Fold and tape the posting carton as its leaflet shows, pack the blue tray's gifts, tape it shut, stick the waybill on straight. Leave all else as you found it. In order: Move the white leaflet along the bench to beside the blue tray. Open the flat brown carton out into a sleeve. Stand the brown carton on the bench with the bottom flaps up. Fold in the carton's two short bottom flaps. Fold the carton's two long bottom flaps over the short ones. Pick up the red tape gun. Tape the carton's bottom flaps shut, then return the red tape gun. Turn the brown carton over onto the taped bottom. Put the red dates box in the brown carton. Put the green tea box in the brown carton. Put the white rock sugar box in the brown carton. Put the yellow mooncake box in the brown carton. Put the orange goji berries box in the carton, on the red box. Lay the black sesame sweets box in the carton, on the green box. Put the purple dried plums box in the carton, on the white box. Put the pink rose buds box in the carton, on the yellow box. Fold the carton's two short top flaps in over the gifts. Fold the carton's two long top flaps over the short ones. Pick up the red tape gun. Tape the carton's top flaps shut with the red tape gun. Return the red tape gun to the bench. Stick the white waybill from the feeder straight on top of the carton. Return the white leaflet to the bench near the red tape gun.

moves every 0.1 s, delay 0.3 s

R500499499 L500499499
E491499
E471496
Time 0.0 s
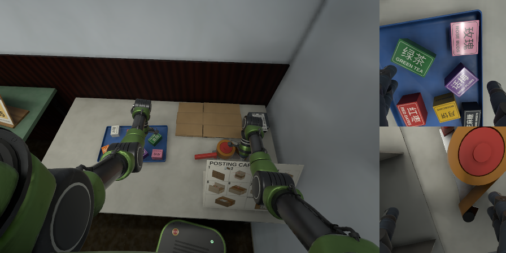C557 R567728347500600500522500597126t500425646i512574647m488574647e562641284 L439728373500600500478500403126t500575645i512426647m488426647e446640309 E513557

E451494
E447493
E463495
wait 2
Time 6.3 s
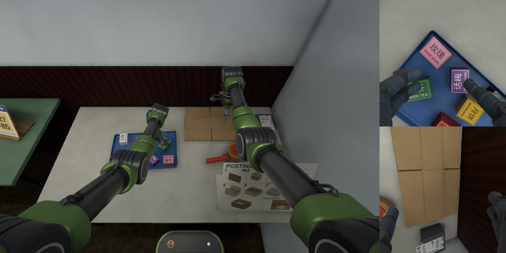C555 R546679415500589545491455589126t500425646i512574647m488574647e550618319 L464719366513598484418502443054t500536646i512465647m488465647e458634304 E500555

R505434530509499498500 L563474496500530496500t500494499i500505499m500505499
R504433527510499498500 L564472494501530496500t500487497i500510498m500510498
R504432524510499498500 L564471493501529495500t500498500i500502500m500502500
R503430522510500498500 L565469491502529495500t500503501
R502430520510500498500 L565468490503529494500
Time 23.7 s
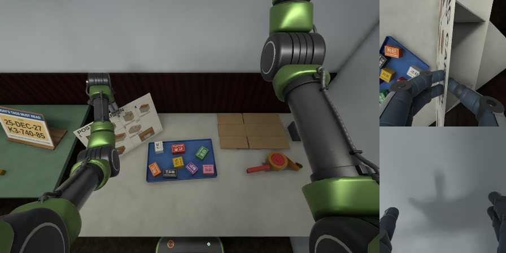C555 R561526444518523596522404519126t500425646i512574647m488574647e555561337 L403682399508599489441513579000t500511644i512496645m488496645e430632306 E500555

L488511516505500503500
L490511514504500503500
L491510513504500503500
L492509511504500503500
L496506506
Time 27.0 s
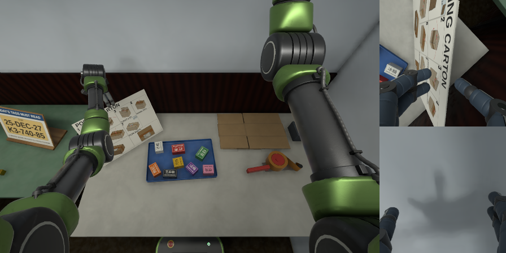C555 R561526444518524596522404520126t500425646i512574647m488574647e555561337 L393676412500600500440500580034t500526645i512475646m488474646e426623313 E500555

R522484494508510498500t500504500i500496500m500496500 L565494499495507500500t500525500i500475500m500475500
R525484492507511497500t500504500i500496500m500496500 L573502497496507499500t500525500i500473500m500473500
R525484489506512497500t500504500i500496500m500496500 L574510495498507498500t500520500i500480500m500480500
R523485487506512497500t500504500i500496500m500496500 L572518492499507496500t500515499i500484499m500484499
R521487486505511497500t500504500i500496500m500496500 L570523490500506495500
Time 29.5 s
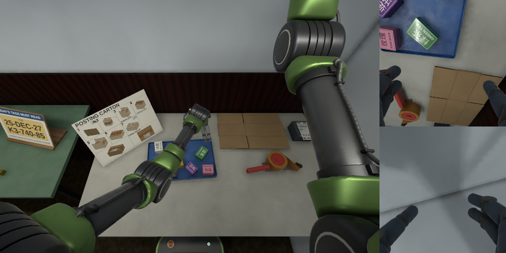C555 R604496418577499564511402485070t500456646i512543647m488543647e560554336 L523706388526597500492502600120t500569645i512432646m488432646e470639294 E500555

Rt500505500i500495500m500495500
Rt500505500i500495500m500495500 L499499499
Rt500505500i500495500m500495500
Rt500505500i500495500m500495500 L498499500
Rt500506500i500495500m500495500
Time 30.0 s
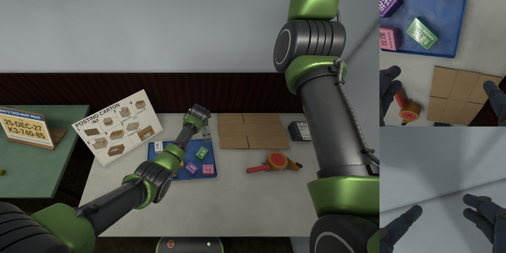C555 R604496418577499564511402485058t500462646i512537647m488537647e560554336 L523706388526597500492502600120t500569645i512432646m488432646e471639293 E500555

Rt500506500i500495500m500495500
Rt500506500i500494500m500494500
Rt500506500i500494500m500494500
Rt500506500i500494500m500494500
Rt500506500i500494500m500494500 B501498500
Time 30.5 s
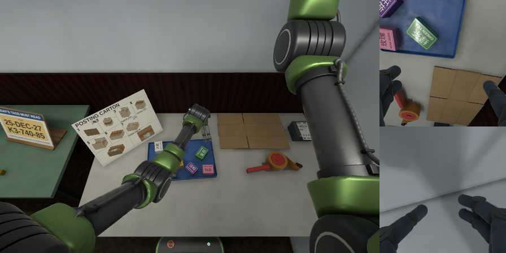C555 R604497418577499564511402485043t500470646i512530647m488530647e560554336 L522706388526597500492502600120t500569645i512432646m488432646e470639294 E500555

Rt500506500i500494500m500494500 B504491500
Rt500506500i500494500m500494500 B508481500
Rt500506500i500494500m500494500 B512470500
R509503501500500501500t500506500i500494500m500494500 B516461500
Rt500506500i500494500m500494500 B519454501
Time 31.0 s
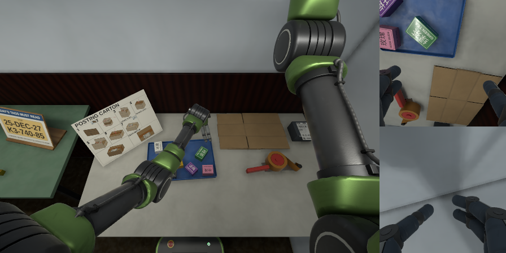C555 R604496418577498564511402485024t500480646i512520647m488520647e563554338 L523706389527596500492502600120t500569645i512432646m488432646e474639295 E500555

Rt500506500i500494500m500494500 B522448500
R500499498t500506500i500494500m500494500 B523443500
Rt500506500i500494500m500494500 B524441501
Rt500505499i500494499m500494499 B524442501
Ri500497499m500497499 B523443500
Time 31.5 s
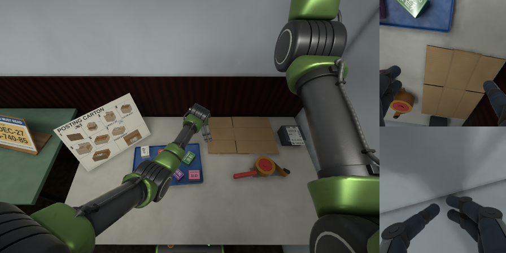C555 R604497418577499564511402485006t500489646i512512647m488512647e564554338 L523706388526597500492502600120t500569645i512432646m488432646e474638295 E500555

Rt500510495i500492496m500492496 B522446500
Rt500516491i500487494m500487494 B520451500
Rt500520488i500484492m500484492 B518458500
Rt500512493i500490495m500490495 B514466500
Rt500505498i500496498m500496498 B510475500
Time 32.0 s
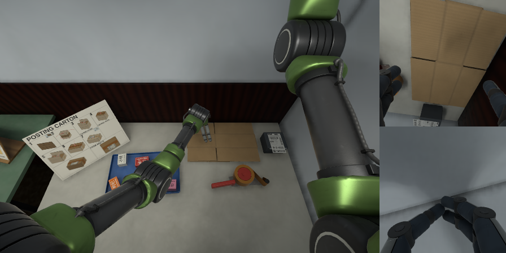C555 R604497418577499564512402485000t500495645i512505646m488505646e560554336 L522706388526597500492502600120t500569645i512432646m488432646e470639293 E500555

Rt500498501i500501501m500501501 B506485500
Rt500498501i500502501m500502501
hold
hold
hold
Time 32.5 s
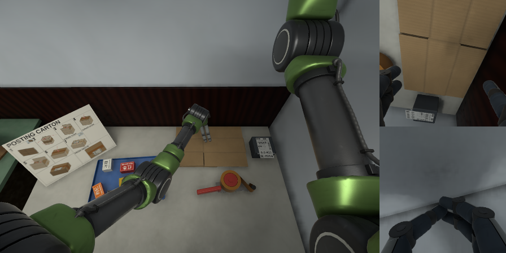C555 R603497417577499564512402485000t500497644i512504646m488504646e558554336 L521706388526597500492502600120t500569645i512432646m488432646e468639292 E500555

hold
Ri500499500m500499500
hold
Rt500501500
hold
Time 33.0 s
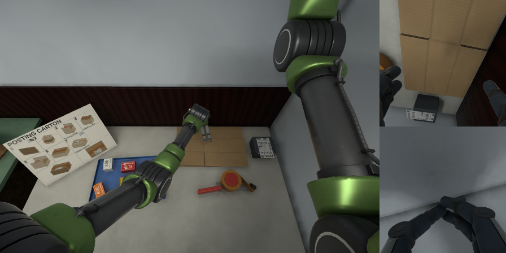C555 R604496418577499564511402485000t500496644i512505646m488505646e561554337 L523706388526597500492502600120t500569645i512432646m488432646e471639294 E500555

hold
Ri500499499m500499499
hold
R500500499 L500500499
R500504498e500504500 L500504499e501503503
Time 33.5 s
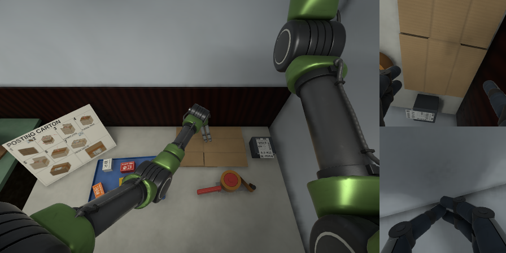C555 R604496418577499564511402485000t500496644i512505646m488505646e560554336 L522706388526597500492502600120t500569645i512432646m488432646e470639294 E500555

R499512498e500512500 L499511499e501511503
R498520498e500521500 L499520498e501519503
R497527498e500528500 L499527499e501522503
R498529498e500530500 L499530499e501523504
R498529498e500529500 L499529499e501523504
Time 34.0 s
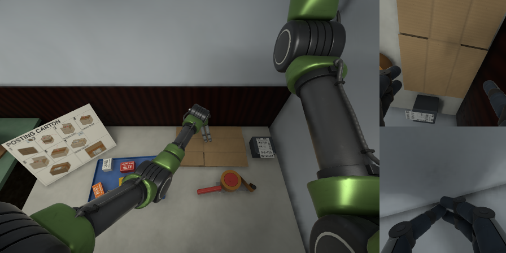C555 R604497418577499564512402485000t500496644i512505646m488505646e560556336 L522706388526597500492502600120t500569645i512432646m488432646e470640294 E500555

R499525498e500526500 L499526499e501523503
R499524498e500525500 L499524499e501523503
R499523497e500524500 L499524499e501523503
R498524497e500524500 L499524499e501523503
R498523498e500524500 L499523499e501523502
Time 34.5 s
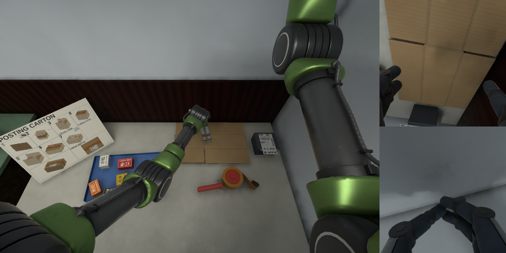C555 R604498418577499564512402485000t500496644i512505646m488505646e560556336 L522708388526597500492502600120t500569645i512432646m488432646e471638294 E500555

R498521499e500521500 L499521499e500523502
R499515499e500515499 L499515498e500522501
R499507498 Le500513501
hold
L499499499
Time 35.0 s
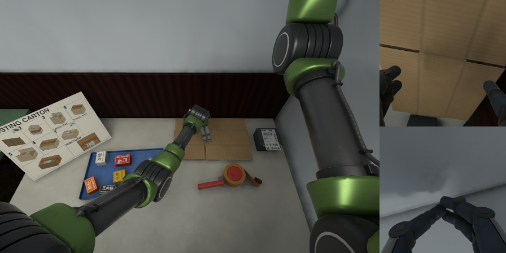C555 R604498418577499564511402485000t500496644i512505646m488505646e560556337 L522708388526597500492502600120t500569645i512432646m488432646e471638294 E500555

hold
hold
hold
L500512499
L500523498
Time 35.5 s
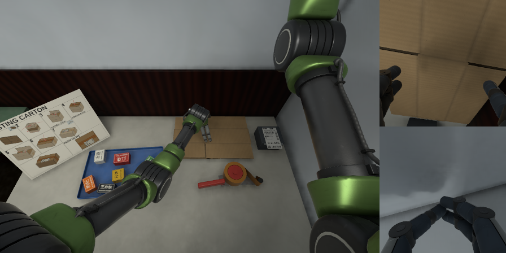C555 R604496418577499564511402485000t500496644i512505646m488505646e560554337 L522706388526597500492502600120t500569645i512432646m488432646e470639294 E500555

L500529498501500500500
L499526498
L499521498
L499514499
L499507499
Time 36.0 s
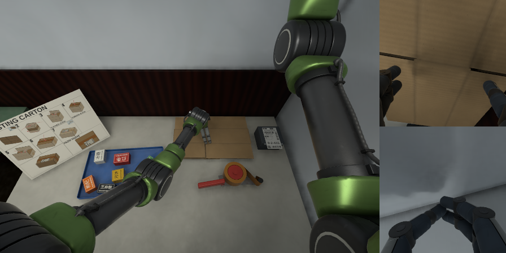C555 R604497418577499564511402485000t500496644i512505646m488505646e560554336 L523714388526597501492502600120t500569645i512432646m488432646e472637296 E500555

hold
Li500502501
hold
Li500502501
Li500503501
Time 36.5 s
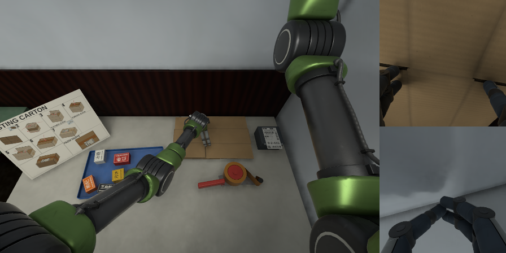C555 R604496418577499564511402485000t500496644i512505646m488505646e560554337 L523718389526597501492502600121t500569645i512430646m488432646e472635298 E500555

L499504498500500500500i500503502
L497504498
L489504497500500500500i500504502
L480504497
L473504497
L471502497i500505501
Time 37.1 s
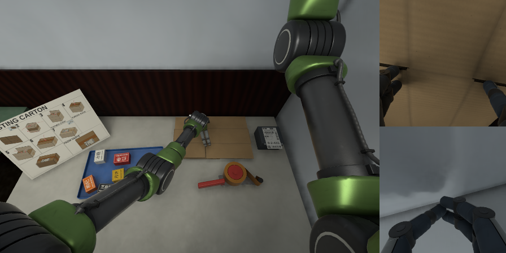C555 R604496418577499564511402485000t500496644i512505646m488505646e560554337 L523719389526596500492502600121t500569645i512430646m488432646e473634299 E500555

L478493496
L488483496i500506501
L496473498500500500500i500503501
L499470499i500499500
L499478499i500497499
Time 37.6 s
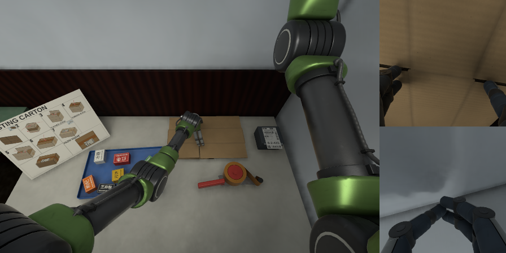C555 R604497418577499564511402485000t500496644i512505646m488505646e560554336 L513718388526597500492502600120t500570645i512433647m488432646e467639294 E500555

L499489498
hold
Li500499500
hold
hold
